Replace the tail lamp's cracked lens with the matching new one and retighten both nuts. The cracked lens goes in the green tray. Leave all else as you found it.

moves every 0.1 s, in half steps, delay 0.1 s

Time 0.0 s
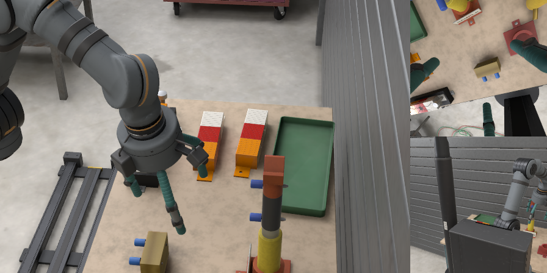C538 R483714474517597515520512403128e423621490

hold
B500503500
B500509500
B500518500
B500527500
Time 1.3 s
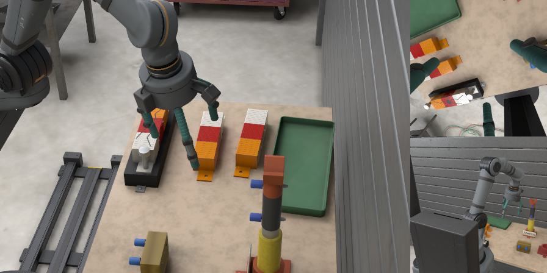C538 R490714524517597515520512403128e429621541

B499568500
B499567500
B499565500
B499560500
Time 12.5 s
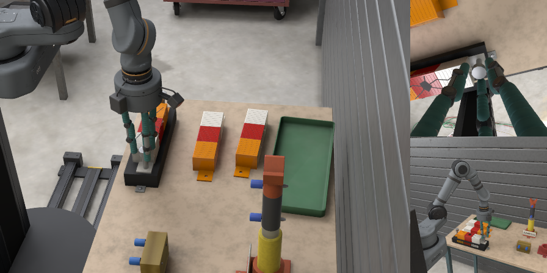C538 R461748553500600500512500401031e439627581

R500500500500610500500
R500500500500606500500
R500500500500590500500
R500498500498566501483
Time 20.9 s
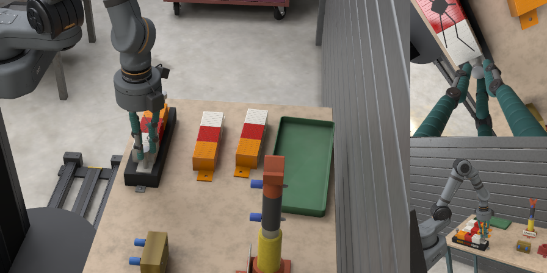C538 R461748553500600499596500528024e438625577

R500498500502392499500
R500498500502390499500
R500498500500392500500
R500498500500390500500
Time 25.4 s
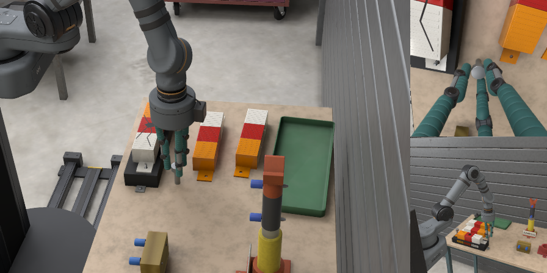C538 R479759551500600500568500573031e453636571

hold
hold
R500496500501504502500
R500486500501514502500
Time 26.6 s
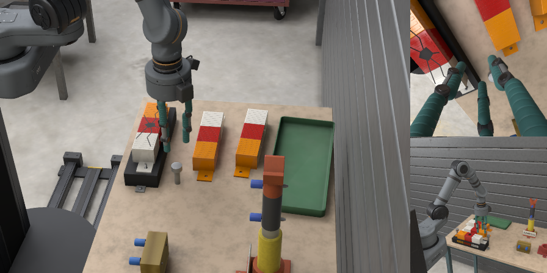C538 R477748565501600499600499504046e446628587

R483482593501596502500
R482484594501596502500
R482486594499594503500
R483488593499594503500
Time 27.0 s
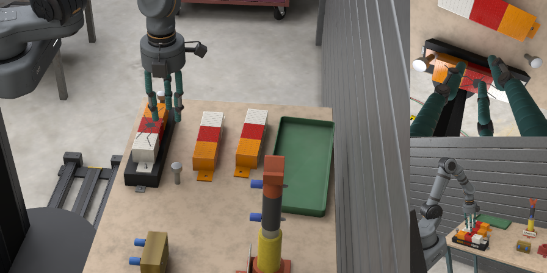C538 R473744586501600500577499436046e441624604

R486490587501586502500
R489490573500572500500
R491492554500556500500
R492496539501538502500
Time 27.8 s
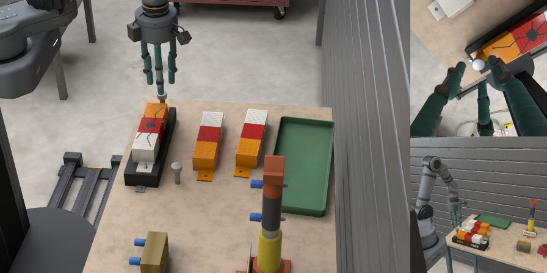C538 R468741610500600499504499400046e433621623

hold
hold
R502504499501508502500
R502512499501520502500
R502524499500530500500
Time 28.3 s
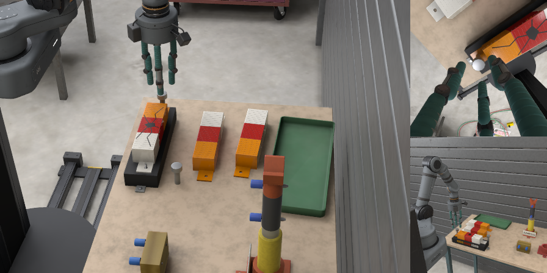C538 R469741610500600500499500400046e434621623

R500532500499532498485
R498532501500522500500
R500526500500506500468
R502514499500486500500
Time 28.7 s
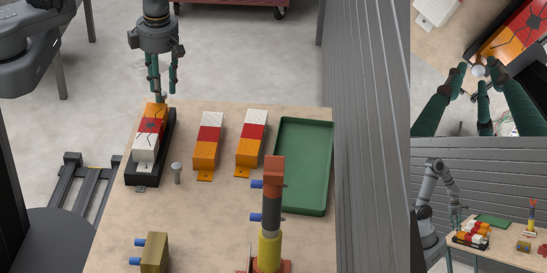C538 R469749610500600500481500402034e439625621

R500504500500466500500
R500500500499432498500
R500500500502404499500
R500500500502392499500
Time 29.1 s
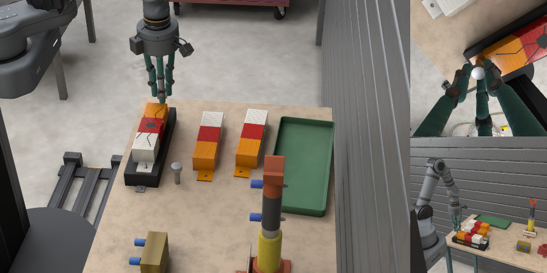C538 R469749610500600500519500402025e440625621

R500500500500390500500
R500500500500390500500
R500500500502392499500
R500500500502392499500
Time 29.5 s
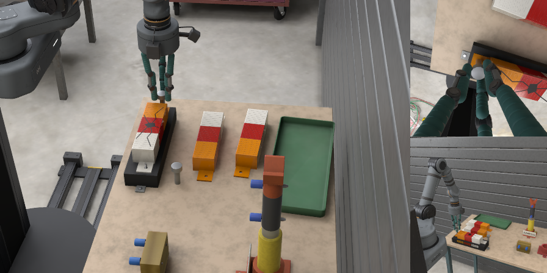C538 R469749610500600500585500448024e441624619

R500500500502390499500
R500500500502390499500
R500500500502392499500
R500500500502392499500
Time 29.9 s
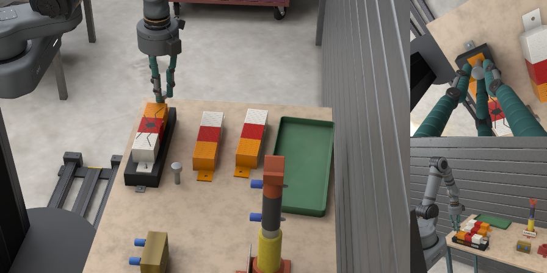C538 R469749610500600499593500538024e442623617

R500500500503392501500
R500500500503390501500
R500500500503390501500
R500500500501390502500
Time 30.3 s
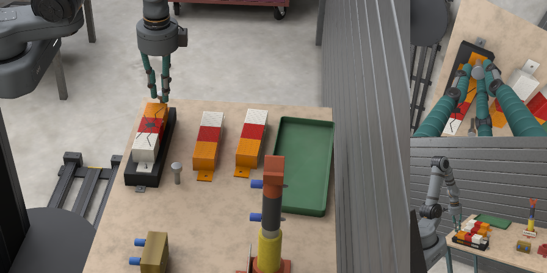C538 R469749610500600500544500590024e443622615

R500500500501392502500
R500500500501392502500
R500500500501390502500
R500500500501390502500
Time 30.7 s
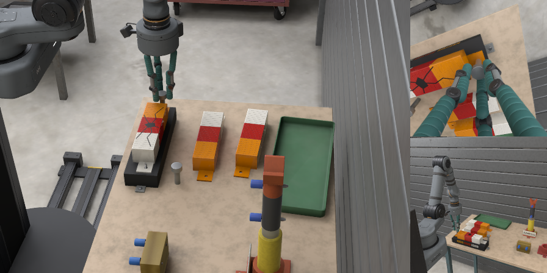C538 R469749610500600500463500593024e443622613

R500500500501392502500
R500500500501392502500
R500500500500390500500
R500500500500390500500
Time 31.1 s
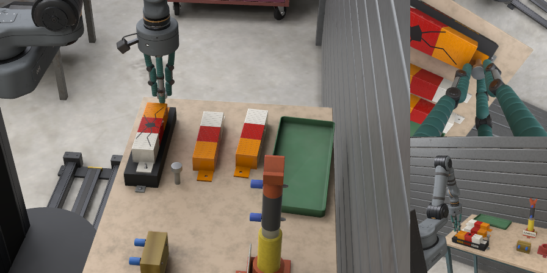C538 R469749610500600500407500536024e443622610

R500500500500390500500
R500500500500392500500
R499500498501394502500
R499500498501406502500
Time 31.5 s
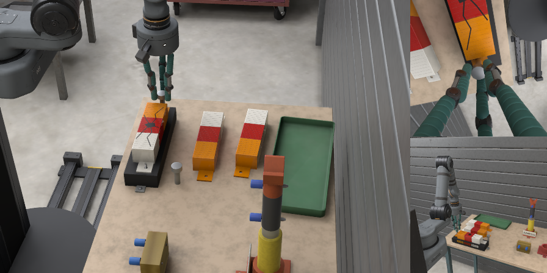C538 R469749610500600500411500455024e443622608

R500500500500426500500
R500500500500458500500
hold
hold
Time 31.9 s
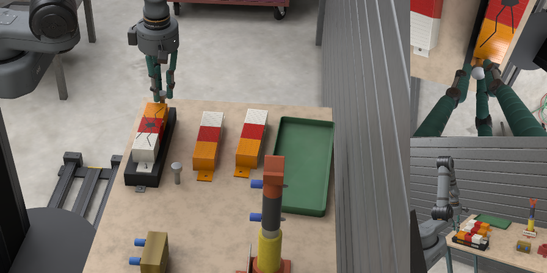C538 R469749610500600500440500420024e443622607

R499500498500518500510
R500500500500542500500
R500500500500572500500
R500500500500596500500
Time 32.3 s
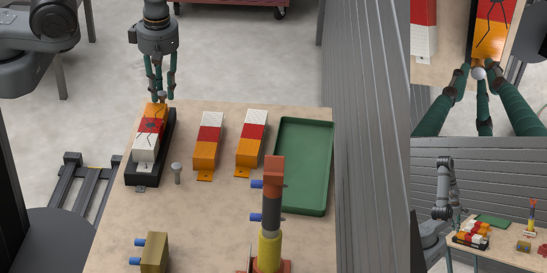C538 R469749610500600500424500435034e443622607

R500500500500608500500
R501500502500610500500
R501500502498608501500
R500500500498608501500
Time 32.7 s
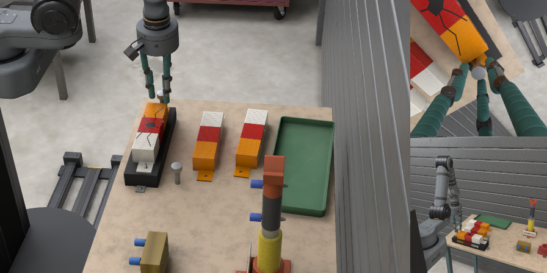C538 R469749610500600500402500521034e443622609

R500500500500610500500
R500500500500610500500
R500500500500608500500
R500500500498608501500
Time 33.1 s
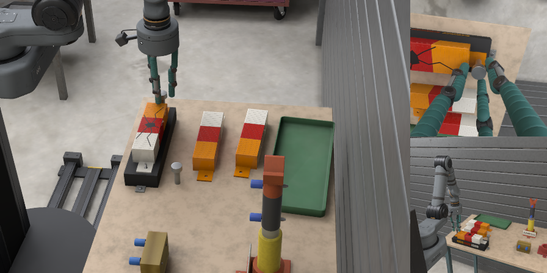C538 R469749610500600501450500587034e443622611

R500500500498610501500
R500500500499610498500
R500500500499610498500
R500500500498608501500
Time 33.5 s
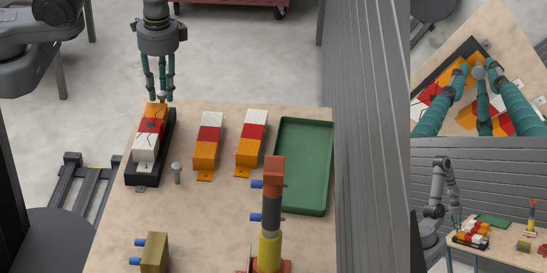C538 R469749610500600500521500598034e443622613

R500500500498608501500
R501500502500608500500
R498500501500610500500
R500500500498610501500
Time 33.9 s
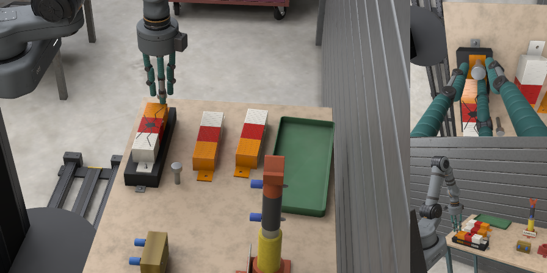C538 R469749610500600500591500541034e442622615

R500500500498608501500
R500500500500608500500
R500500500499610498500
R500500500498610501497
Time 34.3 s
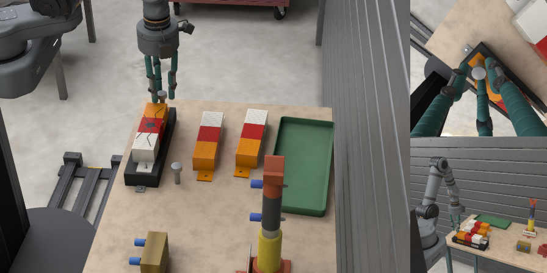C538 R469749610500600501595500470034e442623617

R501500502498608501500
R500500500498608501500
R500500500498608501500
R500500500498606501500
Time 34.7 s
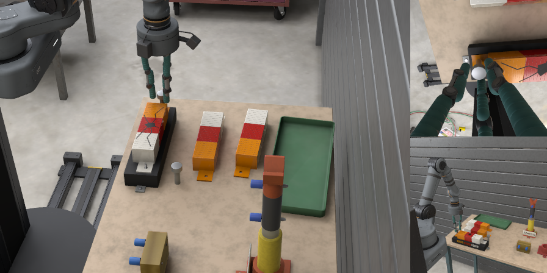C538 R469749610500600500542500409031e441624619

R500500500500590500500
R500500500499566498483
R500500500500524500500
R500500500500478500500
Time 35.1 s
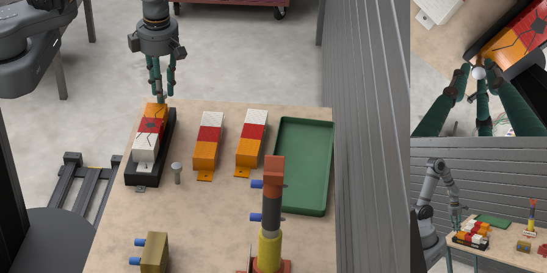C538 R469749610500600500485500401026e440625620

R500500500500434500500
R500500500500404500500
R500500500500392500500
R501500502500390500500
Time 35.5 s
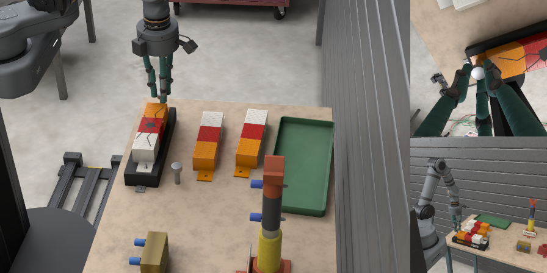C538 R469749610500600500538500407025e440624619

R501500502500390500500
R501500502502390499500
R500500500502390499500
R500500500502390499500
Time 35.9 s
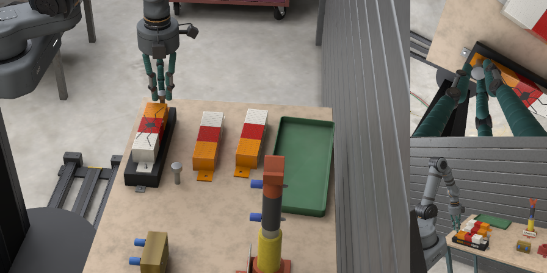C538 R469749610500600500594500466024e442623618

R501500502502392499500
R501500502502392499500
R501500502502392499500
R500500500503392501500
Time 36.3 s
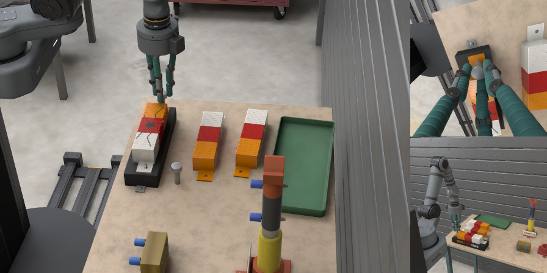C538 R469749610500600499588500547024e442623616

R500500500503390501500
R500498500503390501500
R500498500501390502500
R500500500500392500500
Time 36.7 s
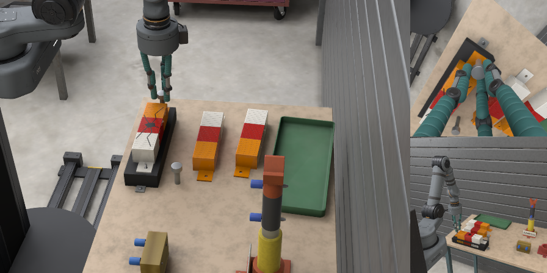C538 R469749610500600500525500597024e443622614

R500500500501392502500
R500498500501390502500
R500500500500390500500
R500500500500392500500
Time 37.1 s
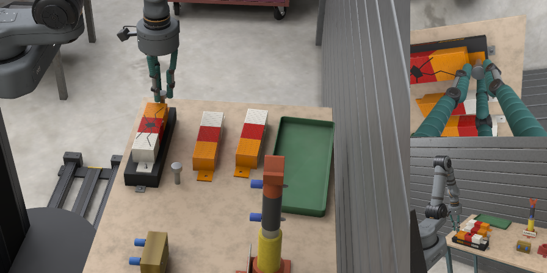C538 R469749610500600500445500583024e443622611

R500500500501390502500
R500500500501390502500
R500498500501390502500
R500498500501392502500
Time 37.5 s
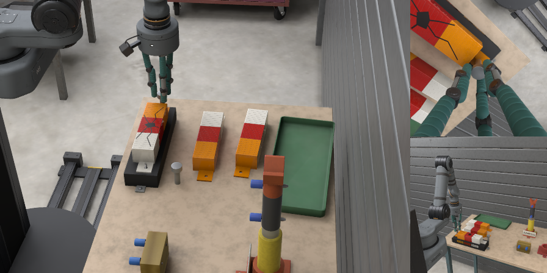C538 R469749610500600500401500515024e443622609

R500500500502392499500
R500500500502394499500
R500500500500406500500
R500500500500426500500
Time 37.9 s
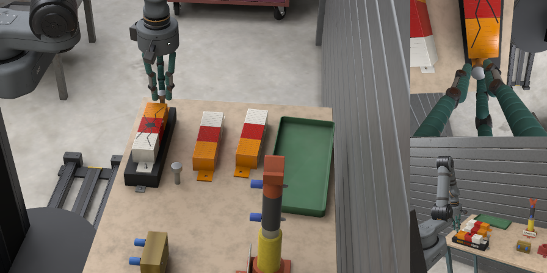C538 R469749610500600500421500439024e443622607

R500500500500458500500
hold
hold
R500500500500520500510
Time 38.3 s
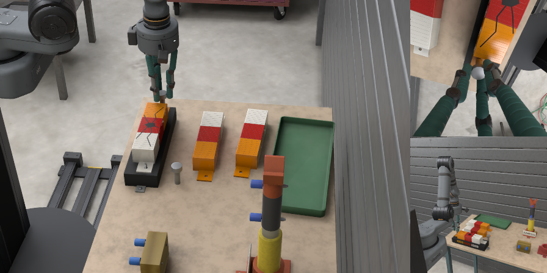C538 R469749610500600500440500420024e443622606

R500500500500542500500
R500500500500570500500
R500500500500596500500e505498514
R500500500500608500500
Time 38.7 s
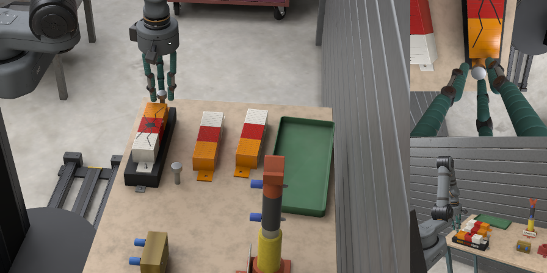C538 R469749610500600500408500460034e443622607

R499500503500608500500
R500500500498608501500
R499500498498608501500
R500500500500610500500
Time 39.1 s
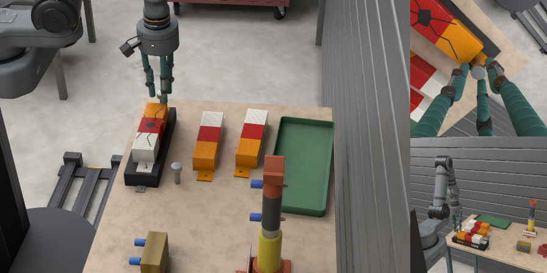C538 R469749610500600500405500531034e443622609

R500500500500610500500
R500500500498608501500
R500500500498608501500
R500500500500608500500
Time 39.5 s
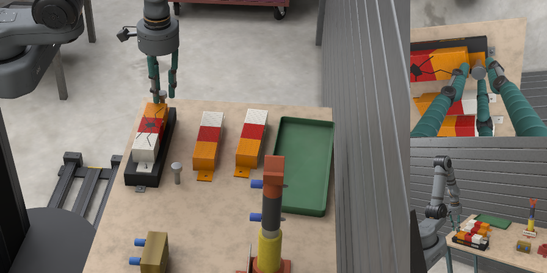C538 R469749610500600500459500591034e443622611

R500500500499610498500
R500500500497610499500
R501500502498610501500
R501500502500608500500
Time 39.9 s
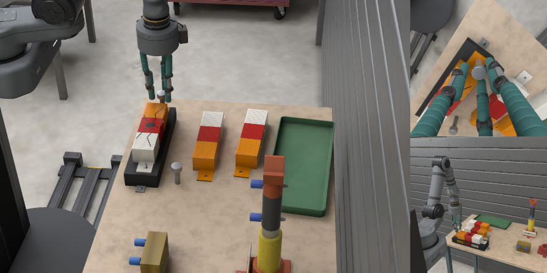C538 R469749610500600500541500591034e443622614

R500500500500608500500
R499498498500608500500
R500500500498610501500
R501500502498610501500
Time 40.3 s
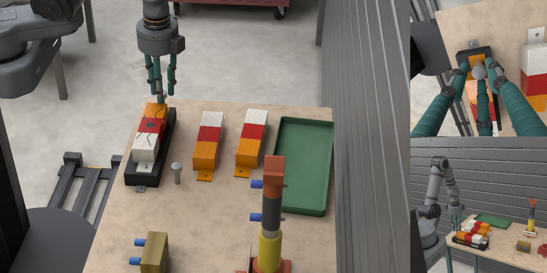C538 R469749610500600501595500532034e442622615

R500500500498610501500
R500500500497608499500
R500500500497608499497
R500500500500608500500
